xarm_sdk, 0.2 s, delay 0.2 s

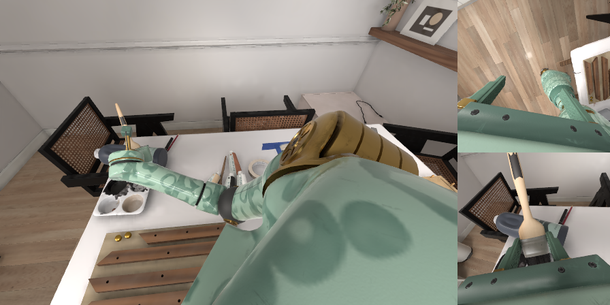R 616 -316 894, 68 -48 -55, -57 -82 1, 50. L 386 433 1182, 0 0 -100, 0 -100 0, 110. Base. Head -62 45. Camera 110 -71 1362, 33 -62 -71, -88 -47 0
right.set_servo_cartesian([616.4, -316.4, 894.5, 179.5, -56.4, -34.6])
right.set_gripper_position(387)
left.set_servo_cartesian([385.9, 432.5, 1181.5, -179.9, 0.0, 0.0])
left.set_gripper_position(850)
base.move(0.0, 0.0, 0.0)
head.move(-61.7, 45.4)

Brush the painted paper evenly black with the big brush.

right.set_servo_cartesian([691.6, -253.7, 887.8, 179.6, -61.0, -31.7])
right.set_gripper_position(311)
left.set_servo_cartesian([385.8, 432.7, 1181.5, -180.0, 0.0, 0.0])
